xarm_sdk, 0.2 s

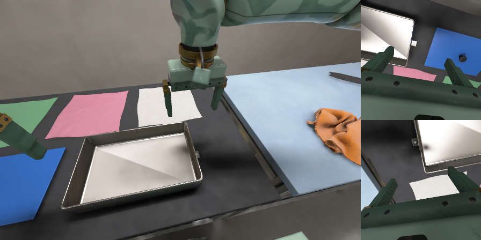R 452 -99 149, 0 0 -100, 0 100 0, 110. L 359 250 191, 0 0 -100, 0 100 0, 110. Base. Camera 207 -16 383, 66 -14 -74, -20 -98 0
right.set_servo_cartesian([451.7, -99.2, 149.4, -180.0, -0.1, -180.0])
right.set_gripper_position(850)
left.set_servo_cartesian([358.7, 250.2, 191.5, 180.0, -0.1, -180.0])
left.set_gripper_position(850)
base.move(0.0, 0.0, 0.0)

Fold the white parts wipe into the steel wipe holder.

right.set_servo_cartesian([452.2, -99.2, 145.9, -180.0, -0.1, -180.0])
left.set_servo_cartesian([359.2, 250.3, 189.0, 180.0, 0.0, -180.0])
base.move(0.0, 0.1, 0.0)
